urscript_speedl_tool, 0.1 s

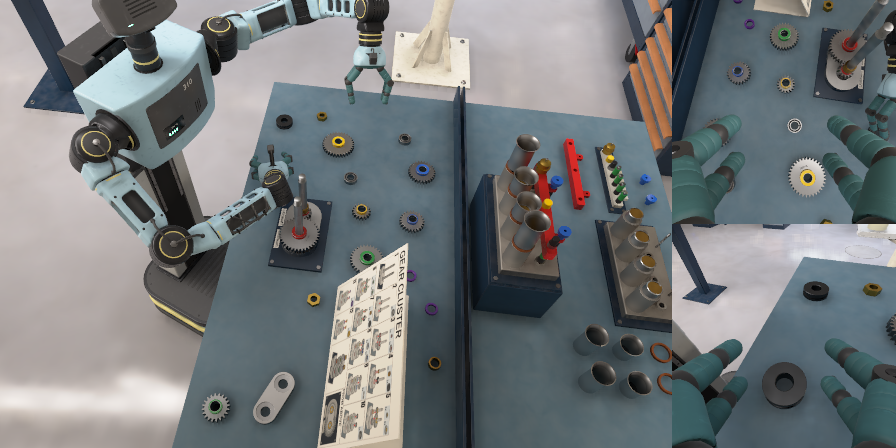R -157 1174 993, -18 50 85, 98 1 20, 68, tips 19 -42 131, 19 42 131, -19 41 131, -19 -41 131. L 116 948 1033, 2 87 -50, -100 0 -3, 70, tips 19 43 131, 19 -43 131, -19 -43 131, -19 43 131. Base. Camera 2113, 3 83 55, 100 -3 0

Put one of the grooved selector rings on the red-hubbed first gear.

speedl(in_tool([-0.023, 0.001, 0.032, 0.00, 0.00, 0.00]), a=5) # right
rq_move(99) # right
set_thumb([0.000, 0.000, 0.000]) # right
set_index([0.000, 0.000, 0.000]) # right
set_middle([0.000, 0.000, 0.000]) # right
set_ring([0.000, 0.000, 0.000]) # right
speedl(in_tool([0.000, 0.000, 0.000, 0.00, 0.00, 0.00]), a=5) # left
rq_move(93) # left
set_thumb([0.000, 0.000, 0.000]) # left
set_index([0.000, 0.000, 0.000]) # left
set_middle([0.000, 0.000, 0.000]) # left
set_ring([0.000, 0.000, 0.000]) # left
set_base([0.000, 0.000, 0.00])
